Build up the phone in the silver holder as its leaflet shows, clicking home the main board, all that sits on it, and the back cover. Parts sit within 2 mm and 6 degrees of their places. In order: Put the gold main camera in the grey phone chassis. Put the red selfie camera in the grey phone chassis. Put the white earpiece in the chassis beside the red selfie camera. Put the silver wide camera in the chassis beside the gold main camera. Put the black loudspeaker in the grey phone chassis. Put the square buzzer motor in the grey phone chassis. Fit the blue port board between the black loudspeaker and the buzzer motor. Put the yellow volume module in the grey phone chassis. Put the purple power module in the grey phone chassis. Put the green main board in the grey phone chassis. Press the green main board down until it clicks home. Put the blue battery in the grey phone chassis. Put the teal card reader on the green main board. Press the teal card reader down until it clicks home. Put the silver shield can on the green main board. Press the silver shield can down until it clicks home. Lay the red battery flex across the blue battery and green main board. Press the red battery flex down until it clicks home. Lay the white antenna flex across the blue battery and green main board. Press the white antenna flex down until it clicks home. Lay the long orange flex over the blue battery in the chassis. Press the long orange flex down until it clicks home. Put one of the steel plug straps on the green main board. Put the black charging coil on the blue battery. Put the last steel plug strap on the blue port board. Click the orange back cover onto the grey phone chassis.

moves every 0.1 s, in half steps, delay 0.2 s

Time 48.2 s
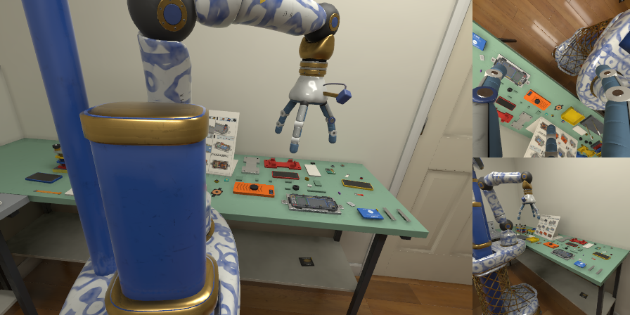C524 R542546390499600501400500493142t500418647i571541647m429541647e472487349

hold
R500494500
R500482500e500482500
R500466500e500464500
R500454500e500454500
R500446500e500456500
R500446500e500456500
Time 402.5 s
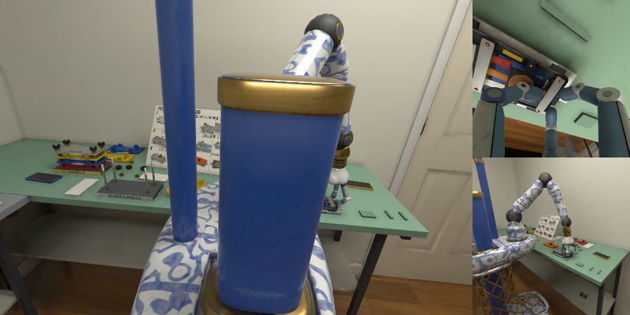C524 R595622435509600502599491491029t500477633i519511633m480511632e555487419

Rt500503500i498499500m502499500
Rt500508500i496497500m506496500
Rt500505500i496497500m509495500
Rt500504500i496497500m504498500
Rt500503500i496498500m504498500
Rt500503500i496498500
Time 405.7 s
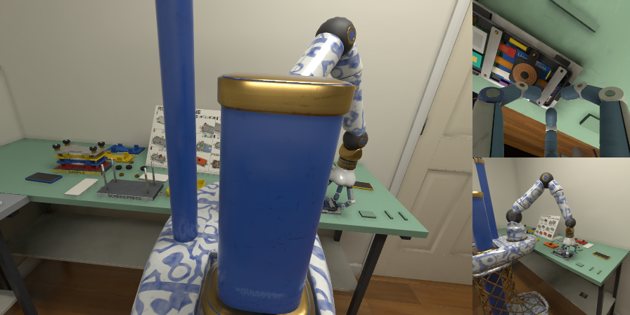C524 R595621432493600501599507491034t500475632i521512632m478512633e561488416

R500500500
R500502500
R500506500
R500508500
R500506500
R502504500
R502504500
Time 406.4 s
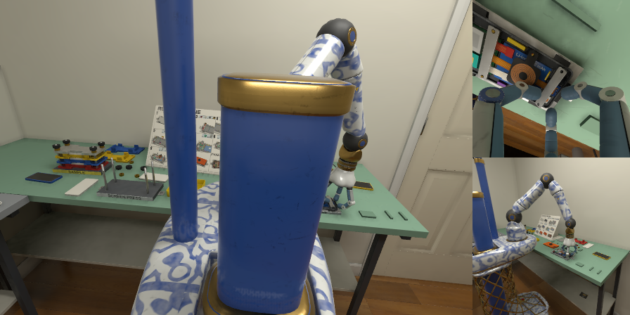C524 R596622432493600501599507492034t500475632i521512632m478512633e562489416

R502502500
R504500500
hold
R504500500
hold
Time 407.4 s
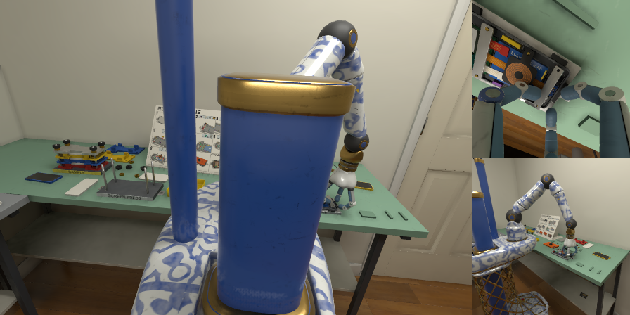C524 R597623432493600501599507491034t500475632i521512632m478512633e563490416

hold
R498500500
R494498501
R494496501
R496492500
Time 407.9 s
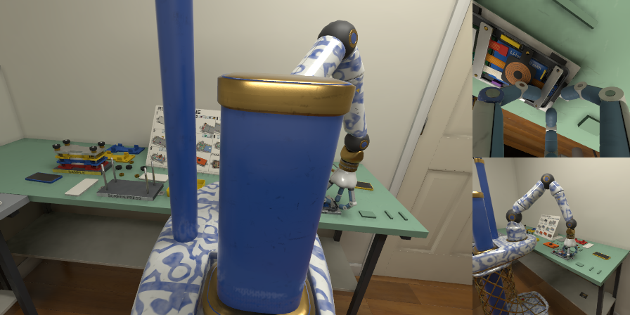C524 R597623432493600501599507491034t500475632i521512632m478512633e563490416

R498490498
R498490498
hold
R500498502
hold
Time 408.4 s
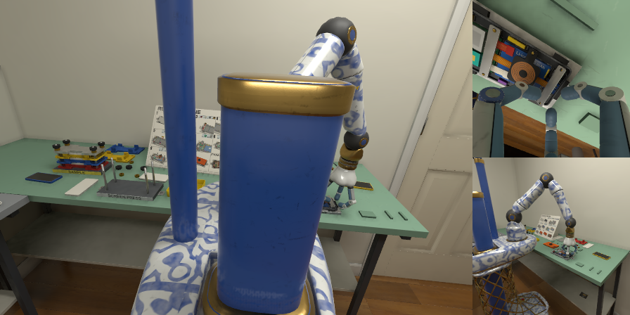C524 R596621432493600501599507491034t500475632i521512632m478512633e562489415

hold
R501502512498500500500
R502504522
R502504518
R501500506500498500500
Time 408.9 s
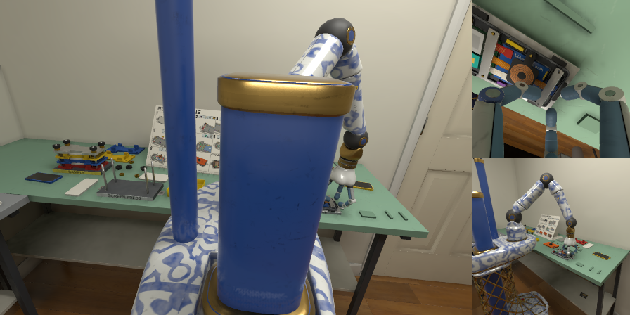C524 R596621434493600500599507491034t500475632i521512632m478513633e561489416

hold
hold
hold
R500502500
R500504500502502498500
R502506502
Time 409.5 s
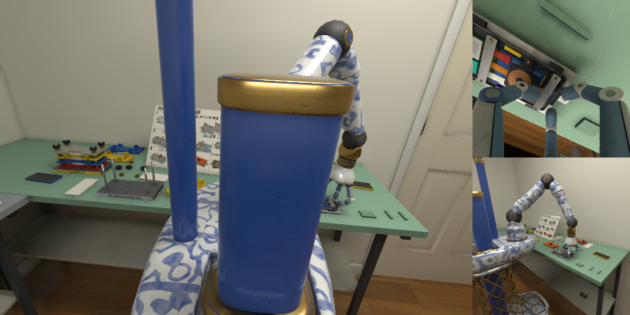C524 R596621435493600500599507492034t500475632i521512632m478513633e561490418

R502504500500500500500
R504502500
hold
R502500500
R502500500
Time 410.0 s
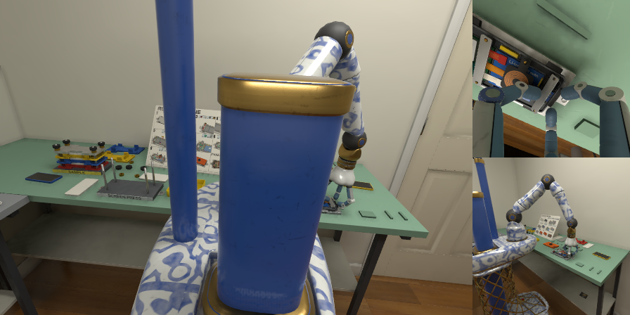C524 R597623435494600501599507492034t500475632i521512632m478513633e562491418

hold
R502500500
hold
R502498500
hold
hold
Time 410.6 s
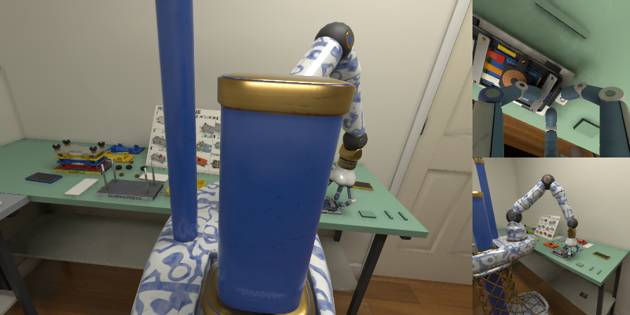C524 R598623435493600500599507492034t500475632i521512632m478513633e562491418

R496500500
R494498501
R494494501
R498490500
R498488500
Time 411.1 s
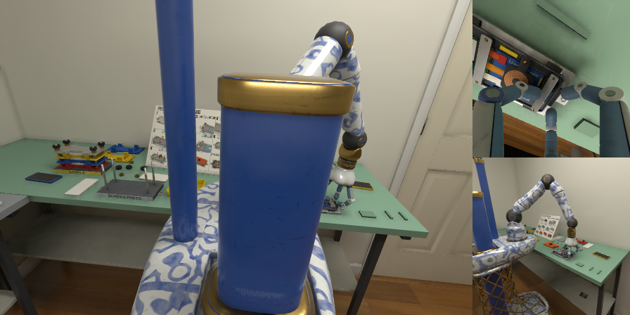C524 R597622435494600501599506492034t500475632i521512632m478513633e562491418

hold
hold
hold
R501498514
R500498528
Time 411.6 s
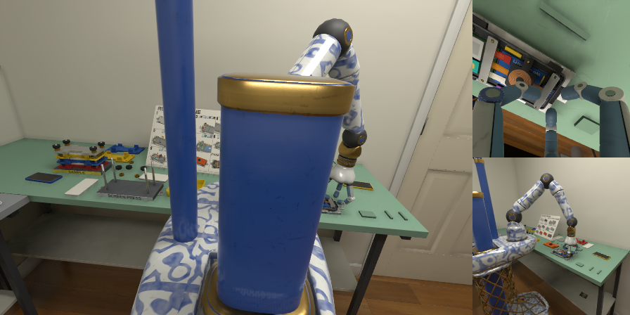C524 R596621435493600501599507492034t500475632i521512632m478513633e560489417

R501502534
R503504530
R501504516
hold
R500500500
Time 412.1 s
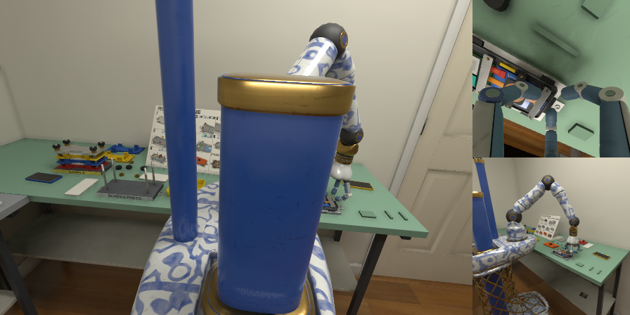C524 R597621442493600500599507492034t500475632i521512632m478513633e559491421

hold
R500500500500500502500
R498500502
R498502504
R500504502
R502504500
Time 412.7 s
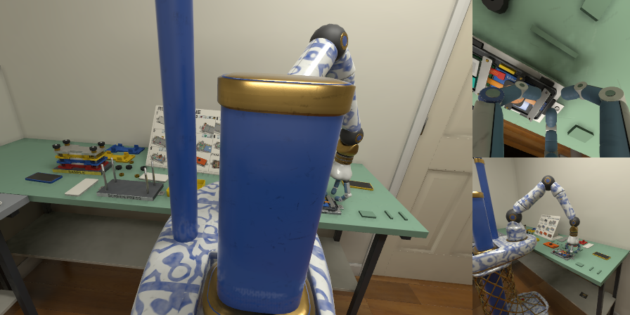C524 R597621442493600500599507492034t500475632i521512632m478513633e560492421

R504502500
hold
R504498500
hold
hold
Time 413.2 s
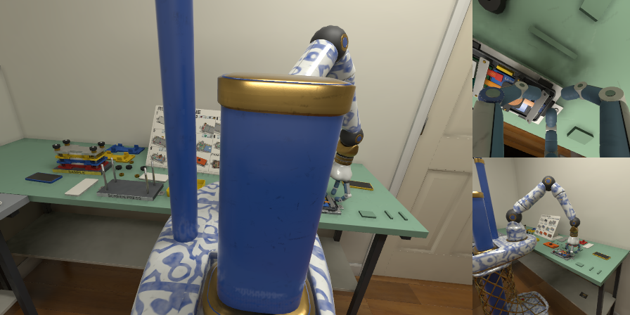C524 R597622443492600500599508492034t500475632i521512632m478513633e560492421

R502500500
hold
hold
hold
hold
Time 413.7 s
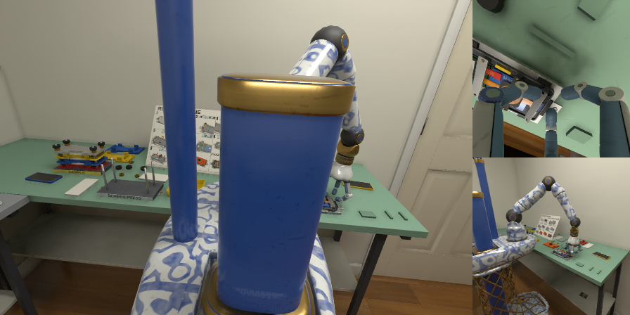C524 R598622443493600500599508492034t500475632i521512632m478513633e560493421

R496500500
R494500501
R494502501
hold
R500504500
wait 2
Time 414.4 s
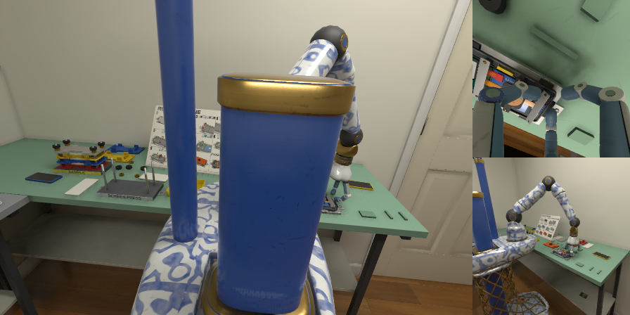C524 R597622443493600500599507492034t500475632i521512632m478513633e560493421

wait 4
R502498500
hold
R502500500
R502500500
hold
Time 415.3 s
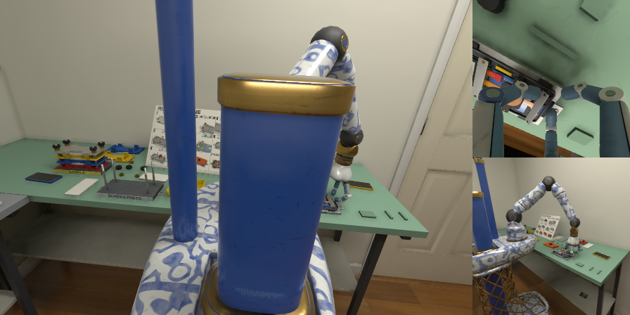C524 R597622443493600500599507492034t500475632i521512632m478513633e560493422

R502498500
hold
R502500500
hold
hold
hold
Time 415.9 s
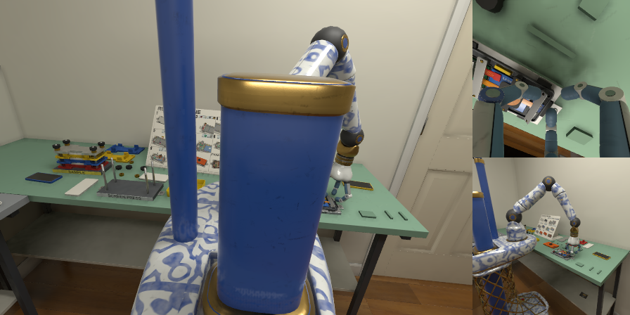C524 R598622443493600500599507492034t500475632i521512632m478513633e561493421

hold
hold
R502500500
hold
hold
R502498500
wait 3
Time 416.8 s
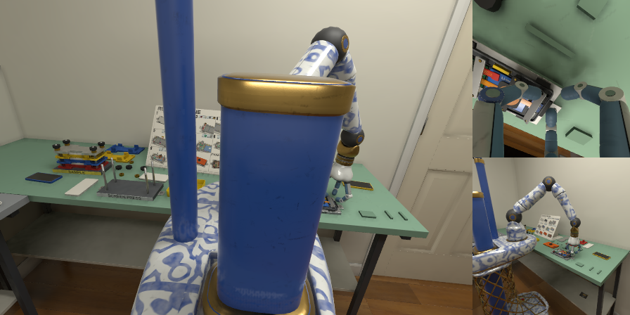C524 R598622443492600500599508492034t500475632i521512632m478513633e561493421

R496500498
R492500499
R492500499
R494502499
R496504498
R498504500
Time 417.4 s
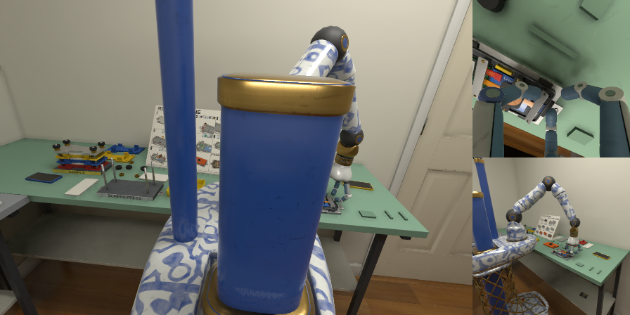C524 R597622442493600500599507492034t500475632i521512632m478513633e560493421

R500504500
hold
hold
hold
hold
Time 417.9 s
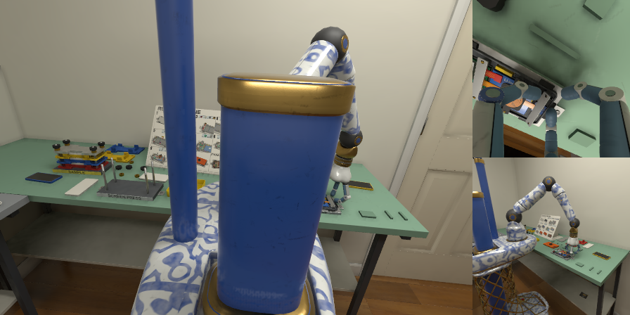C524 R597623442492600500599508492034t500475632i521512632m478513633e561493422

R502498500
R504498500
R504500500
R504500500
hold
R502500500
R502500500
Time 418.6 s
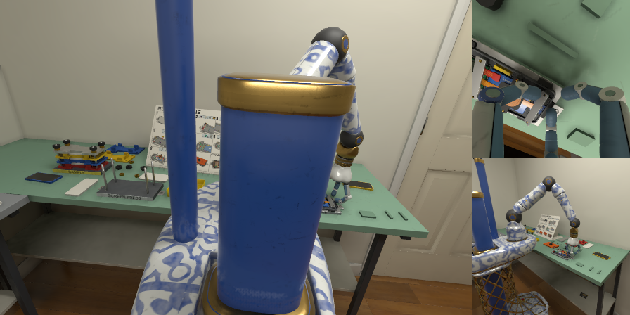C524 R597623442492600500599508492034t500475632i521512632m478513633e561493422

R504498500
hold
hold
hold
R496500500
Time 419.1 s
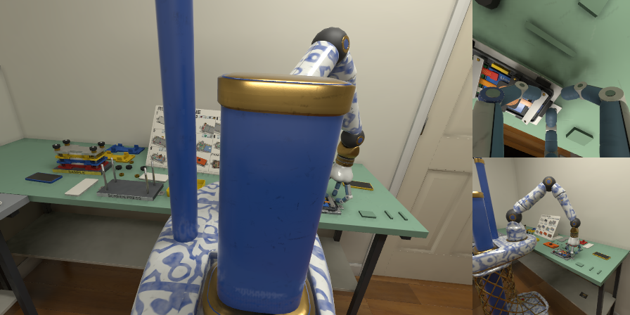C524 R598623442493600501599507492034t500475632i521512632m478513633e561493421

R494498499
R491494493
R492490483
R493492468
R494496456
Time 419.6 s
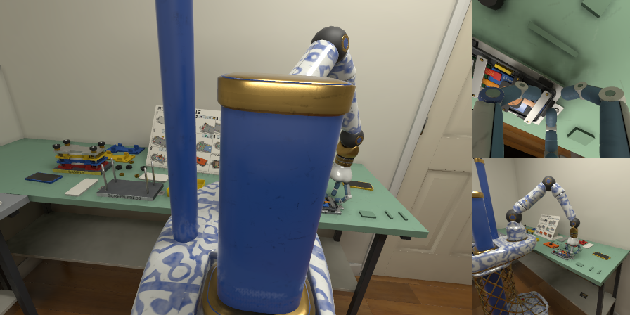C524 R597623442493600501599507492034t500475632i521512632m478513633e561493421

R493500448
R496502452
R497502470
R499500490
hold
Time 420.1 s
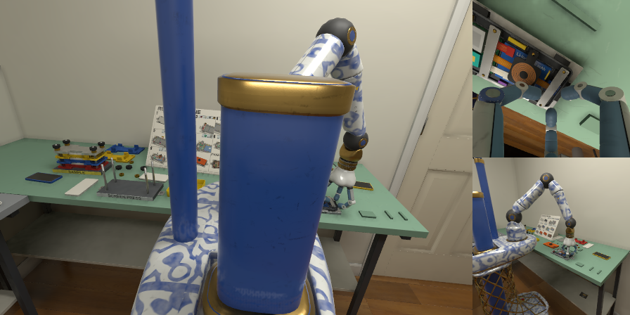C524 R596622431493600501599507492034t500475632i521512632m478513633e562489415

hold
R502500498
R504502498
R506504497
hold
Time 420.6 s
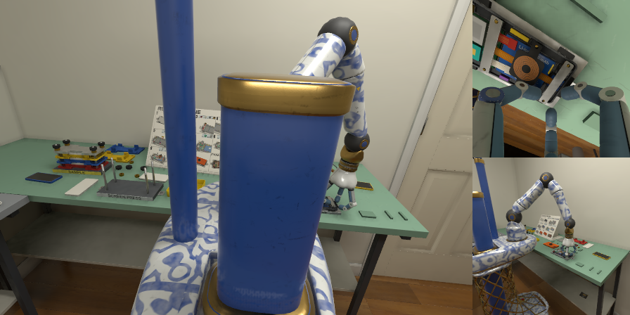C524 R596622429493600501599507492034t500475632i521512632m478513633e562489415

R504500500
hold
R502500500
R502500500
hold
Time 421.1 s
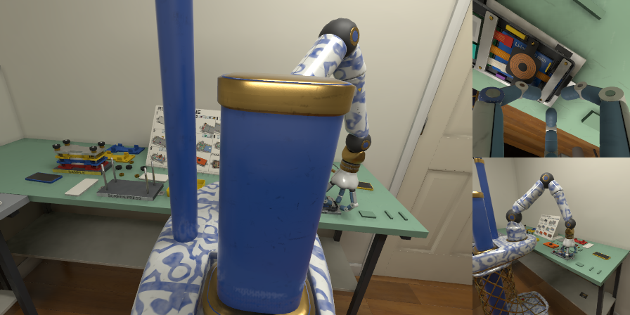C524 R597622429493600500599507492034t500475632i521512632m478513633e563489415

R502500500
R502500500
hold
hold
R500476500t500498500i502501500m498501500
R492454505500502500500t500496500i503502500m497502500
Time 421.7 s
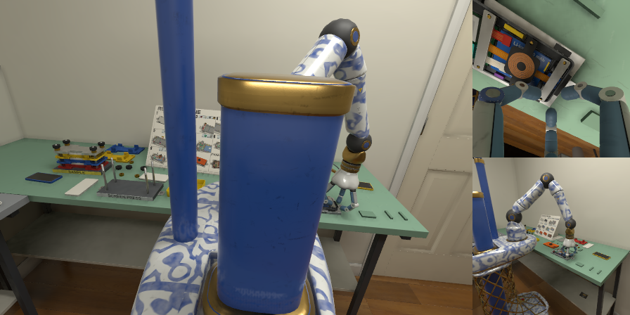C524 R597623429493600500599507492034t500475632i521512632m478513633e563489415

R463450515500504500500
R432460526500506498500
R407476536500510498500
R393490542500512498500
R387498544498512498500
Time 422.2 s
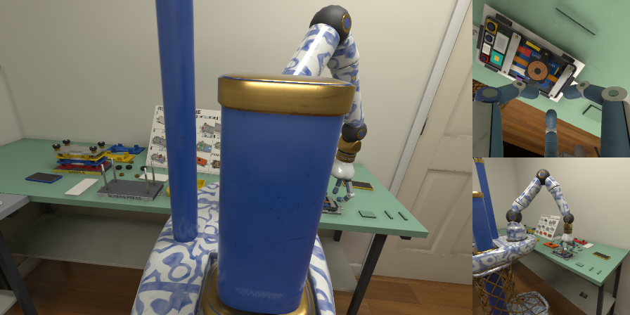C524 R590613432493600501599507489041t500472632i524514632m476514633e554482413

R387500542498512496500
R387500542500512496500
R387498542500514498500
R387498542500514498500
R389500544500512498500
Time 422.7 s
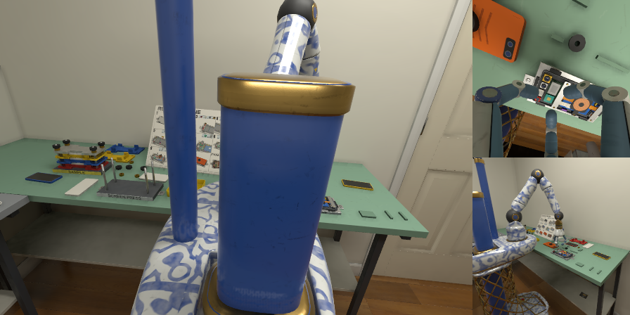C524 R560612443497600500597503478041t500471632i524514632m475514633e534477418

R393500542500510498500
R401500539502510498500
R413506534502508500500
R428514528500506500500
R455526518
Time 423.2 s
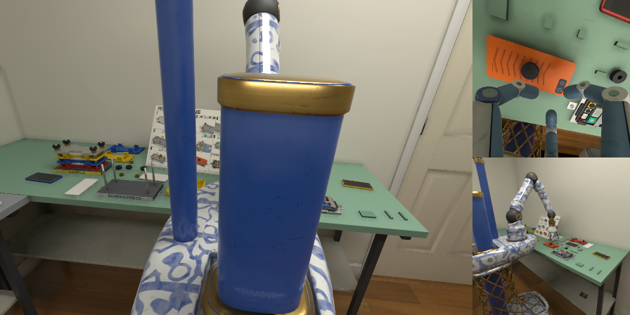C524 R531612454500600500594500467041t500471632i524514632m475514633e512477421

R479532508
R494522503
R498508500502500500500
hold
hold
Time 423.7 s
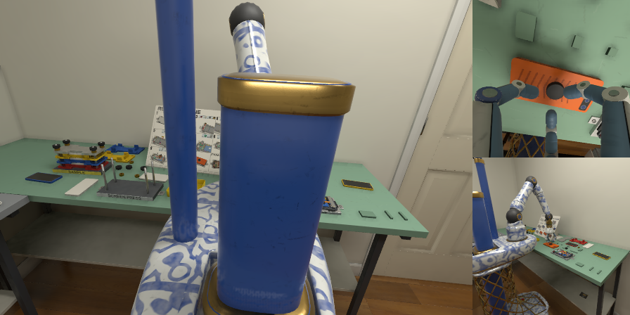C524 R520618458500600500593500465041t500471632i524514632m475514633e505482426

hold
R504504500
R506506499
R508508499
R508508499
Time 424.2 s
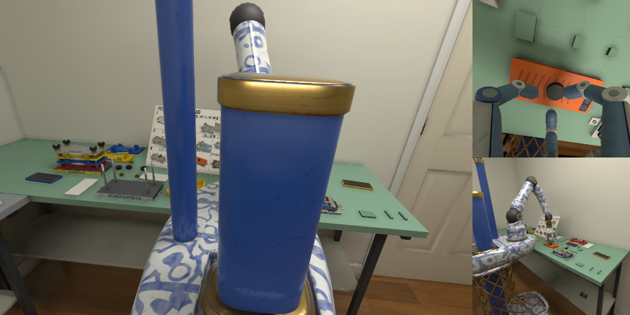C524 R521619458500600500593500464041t500471632i524514632m475514633e506482426

R506508497
R504510498
R502512500
R500512500
R500510500
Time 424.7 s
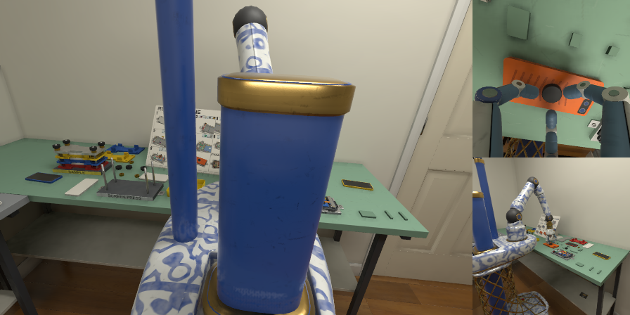C524 R522621457500600500593500464041t500471632i524514632m475514633e508483428

R500510500
R500510500
R500510500
R500510500
R500512500
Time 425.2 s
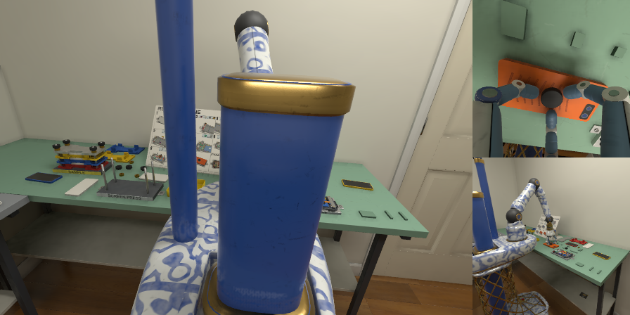C524 R522624458500600500593500464041t500471632i524514632m475514633e509486430

R500498500
R500498500t500500501
hold
hold
hold
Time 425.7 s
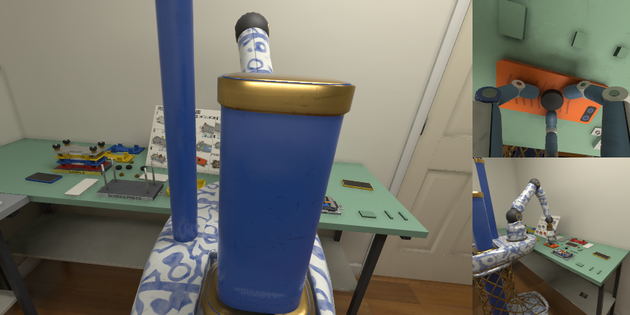C524 R522625458500600500593500464041t500471632i525514632m475514632e509486431

hold
R500498500
Rt500503500i498499500m502499500
R502498500t500505500i496498500m504497500
Rt500505500i496498500
Rt500504500i496498500m504498500
Rt500503500i496498500m504498500
Rt500503500i497498500m504498500
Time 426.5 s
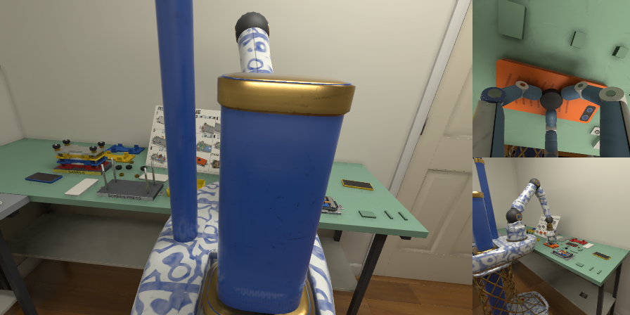C524 R522625458500600500593500464033t500476633i521512632m479512633e509486431

Rt500500499i498499499m502499499
Rt500502497i494496496m506496496
Rt500506496i490494494m510494493
Ri490494493m511494493
Ri491495494m510495494
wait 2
